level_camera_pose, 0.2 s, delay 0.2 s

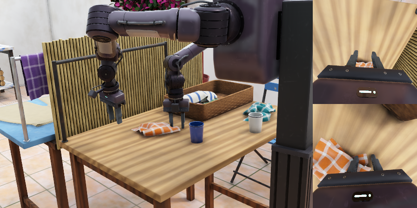R 64 570 1503, 1 100 0, 98 -1 -19, 39. L -190 470 1353, 4 99 16, -67 -9 73, 42. Camera 583, -2 29 96, 100 5 0
R516642626501600500598499481039 L453618588504599516433491573042

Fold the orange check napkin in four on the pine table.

R516643626501600500598499482033 L452618588
